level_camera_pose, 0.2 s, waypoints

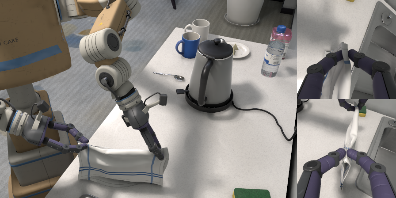R -183 617 540, 88 47 0, 4 -7 -100, 0, tips 0 -9 147, 0 7 148. L 18 630 516, 46 82 -35, 3 -41 -91, 0, tips 0 9 147, 0 -7 148. Camera 1690, -1 65 76, 100 2 0
R454654385588547500504493400000t500500500i500500500 L504658379546582465503459409000t500500500i500500500

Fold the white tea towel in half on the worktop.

R454656385t500515493i500480490 L504659378t500485493i500520490
